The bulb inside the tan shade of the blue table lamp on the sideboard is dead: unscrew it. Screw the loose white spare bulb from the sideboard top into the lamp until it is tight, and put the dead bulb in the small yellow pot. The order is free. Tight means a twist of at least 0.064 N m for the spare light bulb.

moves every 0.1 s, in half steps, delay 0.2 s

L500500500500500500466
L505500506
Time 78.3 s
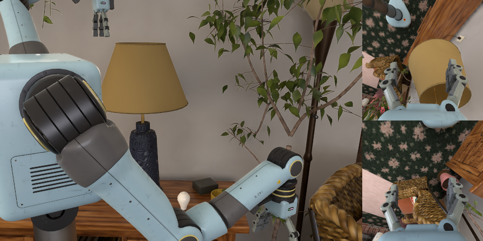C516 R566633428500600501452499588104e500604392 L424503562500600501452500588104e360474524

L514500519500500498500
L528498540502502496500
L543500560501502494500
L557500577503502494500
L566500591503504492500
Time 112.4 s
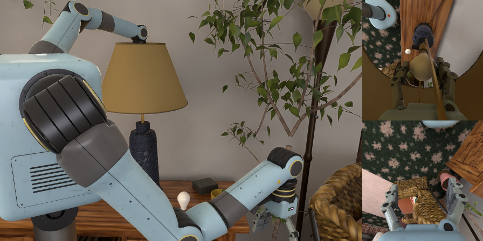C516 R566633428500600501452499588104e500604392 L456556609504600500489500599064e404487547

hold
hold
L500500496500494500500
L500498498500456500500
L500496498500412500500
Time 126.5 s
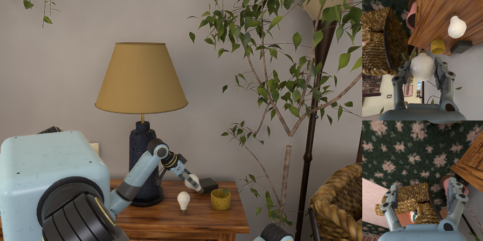C516 R566688428499600500452500588104e500657392 L516649547557576532454497589055e430661504

L560518591498488500500
L562518591498488502500
L562518591498488502500
L560518589498488500500
L557524583498488500500
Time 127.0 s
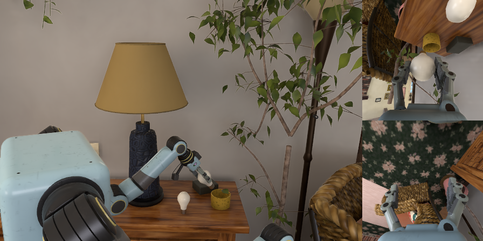C516 R566688428499600500452500588104e500657392 L531654570552578535445499584055e441650515

L555530574498490500500
L547538556500492500500
L538546541
L526544526
L517534517
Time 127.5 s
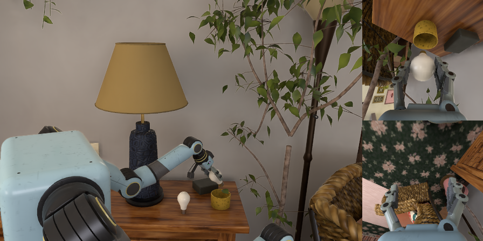C516 R566688428499600500452500588104e500657392 L543663587549579537439500579055e452637521

L509518507
hold
hold
L499506506
L497516514502498498500
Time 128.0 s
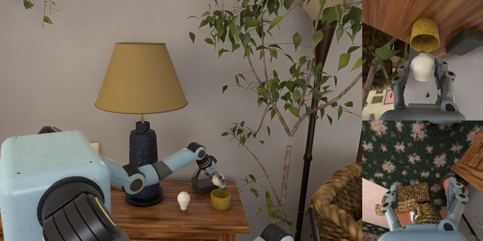C516 R566688428499600500452500588104e500657392 L546668589549578538439500579055e454635521

L497522516500498498500
L495528512498498502500
L497528506496498504500
L498532500497500506500
L500532500497500506500
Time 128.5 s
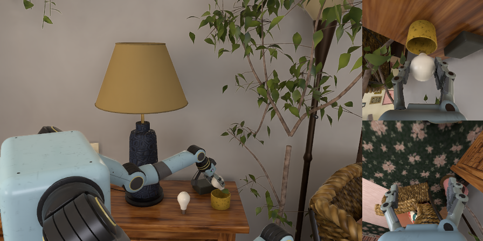C516 R566688428499600500452500588104e500657392 L545674593548579538438500578055e454633522

L500534500496500504500
L500532502
L500526500498500502500
L500512500
L500504500
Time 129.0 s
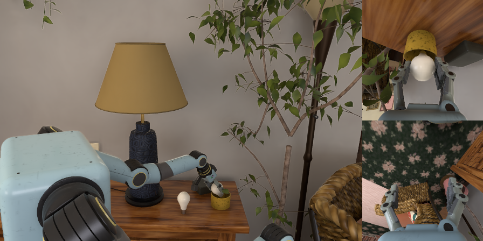C516 R566688428499600500452500588104e500657392 L545682593545582536438500578055e457630523

hold
hold
hold
L500500500
L500506500
L500510500498500502500
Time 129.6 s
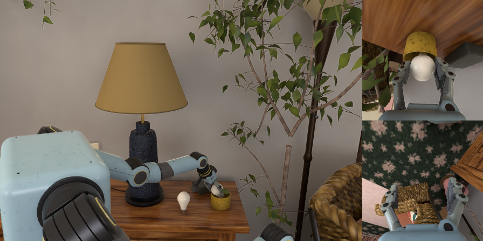C516 R566688428499600500452500588104e500657392 L545683593545582536438500578055e457629523

L500512500
L500510498
L500498500
hold
L500496500
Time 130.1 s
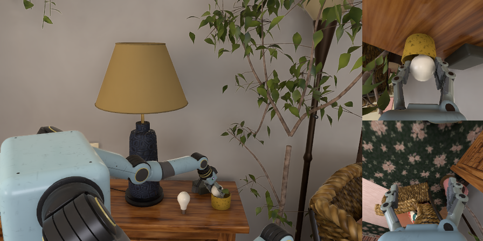C516 R566688428499600500452500588104e500657392 L546684593544583535438500578055e459627523

hold
hold
hold
L498500500500500500510
L498498498500500500509
hold
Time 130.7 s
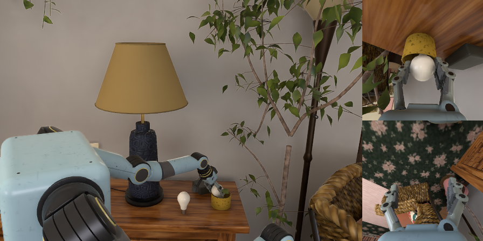C516 R566688428499600500452500588104e500657392 L546684593544583535438500578055e459627524

hold
L500498500
L498488500502500498500
L498474498
L496460496504500496500
